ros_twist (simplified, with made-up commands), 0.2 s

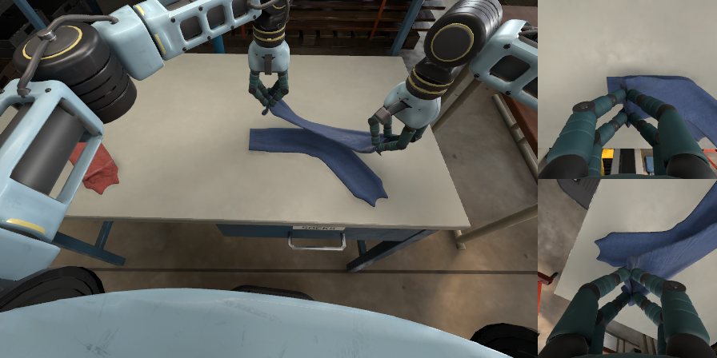R 465 -202 953, 0 0 -100, 78 63 0, 0, tips 19 -4 132, 19 12 131, -19 14 131, -19 -3 131. L 571 62 953, 0 0 -100, 9 -100 0, 0, tips 18 7 132, 19 -9 132, -19 -8 132, -19 9 132. Base. Head 7 60. Camera 120 7 1347, 49 6 -87, 12 -99 0

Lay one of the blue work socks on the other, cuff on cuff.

right_twist: {linear: {x: -0.033, y: 0.010, z: -0.138}, angular: {x: 0.00, y: 0.00, z: 0.00}}
right_gripper: {position: 0.000}
right_thumb: {thumb_x: 0.000, thumb_y: 0.000, thumb_z: 0.000}
right_index: {index_x: 0.000, index_y: 0.000, index_z: 0.000}
right_middle: {middle_x: 0.000, middle_y: 0.000, middle_z: 0.000}
right_ring: {ring_x: 0.000, ring_y: 0.000, ring_z: 0.000}
left_twist: {linear: {x: -0.029, y: 0.007, z: -0.138}, angular: {x: 0.00, y: 0.00, z: 0.00}}
left_gripper: {position: 0.000}
left_thumb: {thumb_x: 0.000, thumb_y: 0.000, thumb_z: 0.000}
left_index: {index_x: 0.000, index_y: 0.000, index_z: 0.000}
left_middle: {middle_x: 0.000, middle_y: 0.000, middle_z: 0.000}
left_ring: {ring_x: 0.000, ring_y: 0.000, ring_z: 0.000}
cmd_vel: {linear: {x: 0.000, y: 0.000}, angular: {z: 0.00}}
head: {pan: 0.00, tilt: 0.00}
